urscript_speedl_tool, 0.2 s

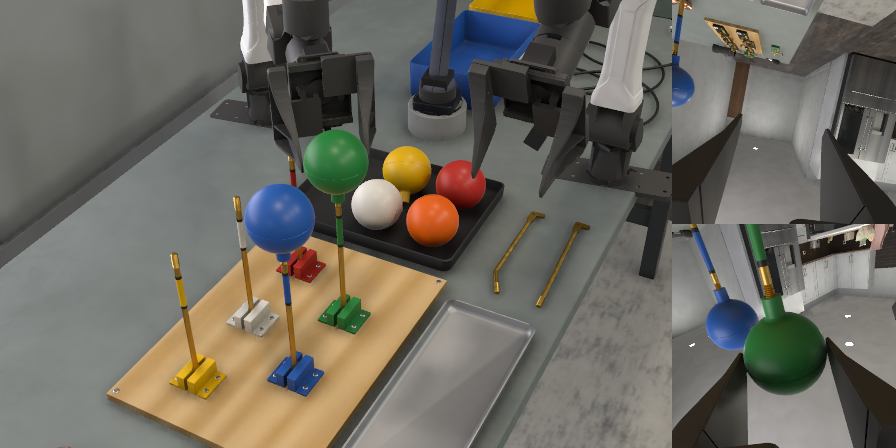R -29 590 910, 17 0 -98, 98 -1 17, 75. L 164 576 838, -46 40 -79, 87 1 -50, 75. Camera 842, -3 60 80, 100 4 0

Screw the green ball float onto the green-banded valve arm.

speedl(in_tool([0.000, -0.001, 0.086, 0.05, 0.02, -0.01]), a=5) # right
rq_move(1) # right
speedl(in_tool([0.000, 0.000, 0.000, 0.00, 0.00, 0.00]), a=5) # left
rq_move(1) # left
